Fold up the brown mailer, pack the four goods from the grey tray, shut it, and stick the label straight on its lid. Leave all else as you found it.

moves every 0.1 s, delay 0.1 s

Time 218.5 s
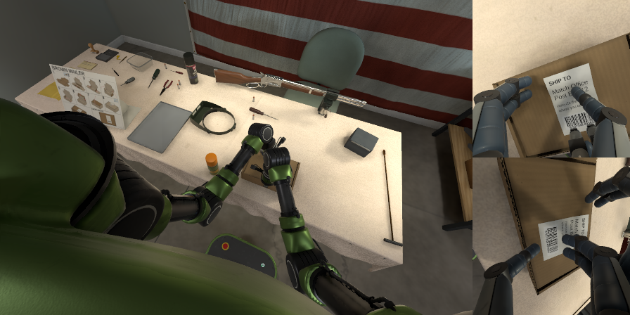C560 R540696341520587546535450579034t500474645i512525646m488526646e551653246 L543698363513595530566514426060t500540646i512462646m488463646e473651292 E524560

Lt500491500
hold
R499498499502500500500t500494500i500506500m500505500 L498510502
R499492492507500500500t500486500i500514500m500514500 L505507505504500501500
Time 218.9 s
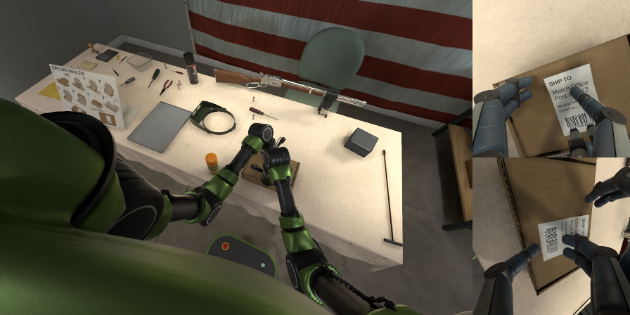C560 R540696341520587546535450579034t500474645i512525646m488526646e551653246 L543698363513595530566514427059t500538646i512462646m488463646e472651291 E524560

R500485483513500499500t500483500i500517500m500517500 L512505508506500500500t500493500
R503482475515499499500 L518504510507500499500t500496500
R507482469515499498500 L520503509506500499500t500501500
R513485462513499497500 L518504508505500499500t500505501
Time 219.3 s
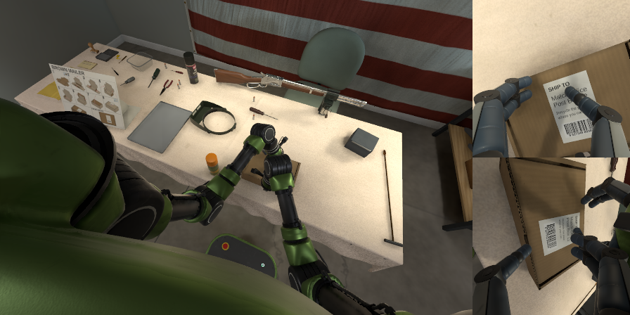C560 R540692336521581556534441573064t500458645i512540647m488540646e553655235 L547698365515593533566515427050t500529645i512462646m488463646e474651292 E524560

R518487456511499495500 L510504507t500508501
R523490451508498494500i500501500 L495504507502500501500t500511502
R525492450506498493500 L482504509501500502500t500512502
R525493450504498492500 L473504511501499503500t500512502
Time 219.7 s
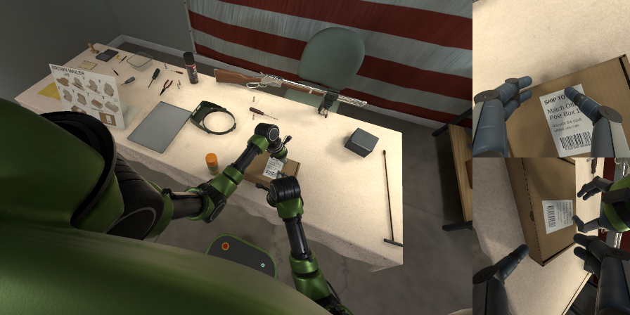C560 R546687322523571566530430565069t500456645i512542647m488543646e557656215 L550698368516592536566517427051t500531644i512462646m488463646e476650293 E524560

R523494454503498492500 L468506511501498503500t500508501
R518496463501499493500 L468506509502497503500
R512497475 L472507504503497502500
R506499487500500497500 L479507492502499502500t500496500
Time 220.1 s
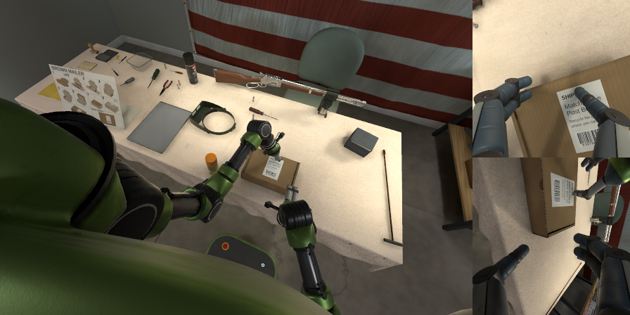C560 R554685307527566570522425562069t500456645i512543647m488543646e561653197 L542697372515592537567518428067t500546646i512462646m488463646e472651294 E524560

L484507480501501501500t500494500
L486507469499502502500t500493500
L486506464499503502500t500496501
L485506463t500499501
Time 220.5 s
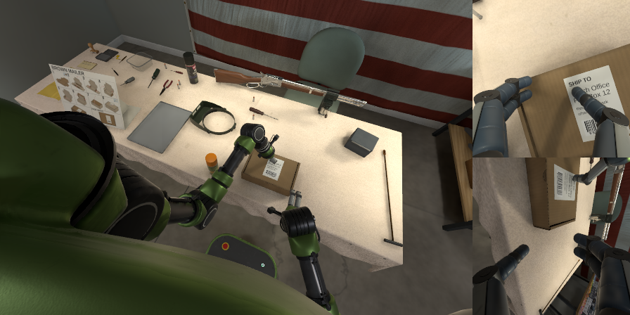C560 R556684303529566570520425562069t500456645i512543647m488543646e562651193 L536697367516592537568517429060t500539645i512462646m488463646e468653287 E524560

R499499499 L484505464500502503500
L484505467500502504500t500503501
L487504471499501504500t500505501
L495504477
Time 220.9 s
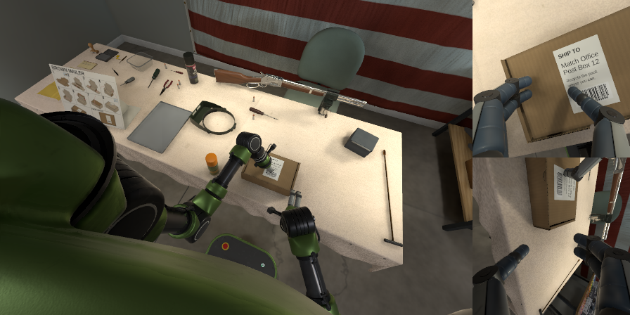C560 R556684303529566570520425562069t500456645i512543647m488543646e562651193 L532698355515592536566518427055t500535646i512462646m488463646e462655278 E524560

L506504482t500507500
L519505487500500500500
L527505490500500498500t500509500
L530504489500502498500t500510501
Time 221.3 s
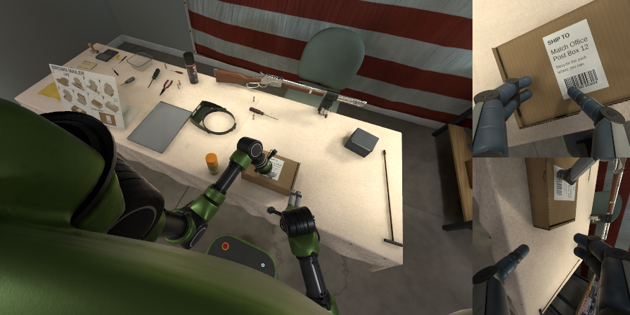C560 R556684303529566570520425562069t500456645i512543647m488543646e562651193 L533698349514593535566518427055t500534645i512462646m488463646e461656275 E524560

L527504490499503499500t500510501
L522504498500502500500t500510501
L517504511501500501500t500510501
L511503524503497501500
